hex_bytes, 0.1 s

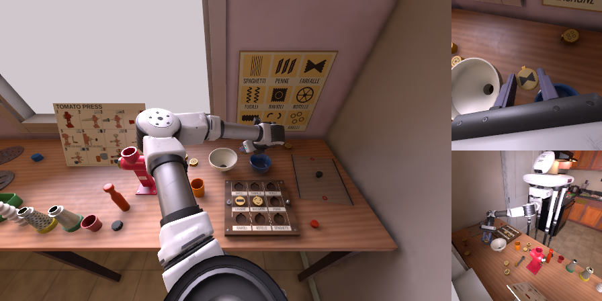R 94 504 558, -32 76 56, 88 1 48, 37. Base. Head 0 43. Camera 609, 0 68 73, 100 0 0

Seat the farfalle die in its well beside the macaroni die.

75A7EA76C77B7FA8B9BFF800800800800800
